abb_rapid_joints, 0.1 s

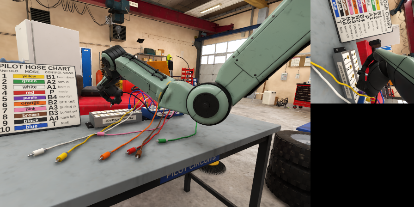R joints -16 32 85 -33 -73 -8, 788 73 969, 19 -55 -81, 98 20 10, 1, tips 23 41 128, 26 69 130, 8 55 75, -13 52 67. Torso joints 650. Camera 133 435 1100, 71 -68 -18, -69 -73 4
MoveAbsJ [-16.4,31.6,84.5,-33.1,-72.5,-8.5], vmax, fine, tool0;
g_MoveTo 1.3;
Set_thumb [23.2,41.1,127.8];
Set_index [25.6,68.6,130.2];
Set_middle [8.2,54.5,75.1];
Set_ring [-13.5,52.2,67.0];
Set_torso [649.7];

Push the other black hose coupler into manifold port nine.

MoveAbsJ [-15.4,34.2,77.1,-43.4,-63.9,-13.7], vmax, fine, tool0;
g_MoveTo 0.0;
Set_thumb [26.2,63.1,115.8];
Set_index [28.9,48.6,117.7];
Set_ring [-13.5,52.2,67.1];
